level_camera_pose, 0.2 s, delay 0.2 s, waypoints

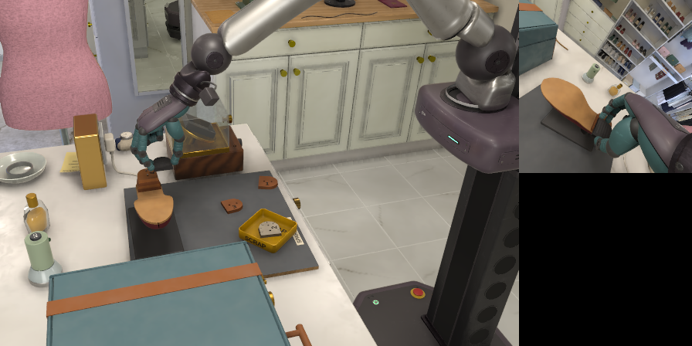R -185 566 910, 0 100 0, -96 0 -29, 33, tips 15 20 124, 24 68 126, 7 68 125, -10 41 61, -22 41 55. Camera 734, 1 54 84, 100 -2 0
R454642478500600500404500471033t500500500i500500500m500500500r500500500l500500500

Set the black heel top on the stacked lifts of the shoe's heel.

R445645478500600500404500472019t501507499i499497499m500498500
